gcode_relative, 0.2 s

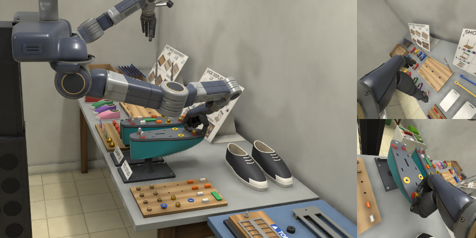R 553 -38 155, -3 4 -100, -64 77 5, 10, tips 17 29 106, 18 65 108, 6 44 74, -10 40 66, -22 39 60. L 539 558 429, -1 0 -100, -34 -94 0, 96, tips 15 12 123, 21 -106 124, 4 -106 125, -13 -107 122, -28 -104 102. Base. Camera -42 -1451 753, 33 88 -33, 94 -33 6

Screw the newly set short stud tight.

T1 G91 G1 X0.1 Y0.4 Z-0.1 A0.0 B0.0 C0.0 S4.7
T1 M100 (thumb) -0.1 4.9 0.0
T1 M100 (index) 0.0 -5.9 0.1
T2 G91 G1 X0.2 Y0.3 Z-0.3
